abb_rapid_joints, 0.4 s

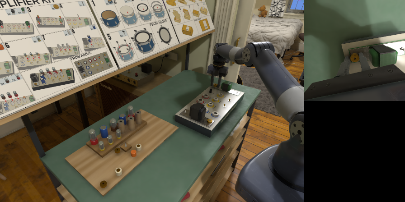R joints 28 79 20 0 82 -140, 661 -313 70, -1 1 -100, -92 -39 1, 30. Torso joints 542. Base. Camera -27 611 647, 71 -46 -54, -56 -83 -2
MoveAbsJ [27.5,79.1,19.7,0.1,81.9,-140.3], vmax, fine, tool0;
g_MoveTo 30.3;
Set_torso [541.6];
Set_base [0.0,0.0,0.0];

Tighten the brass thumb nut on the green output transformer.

MoveAbsJ [27.6,78.9,20.2,0.3,81.5,-91.5], vmax, fine, tool0;
g_MoveTo 12.3;
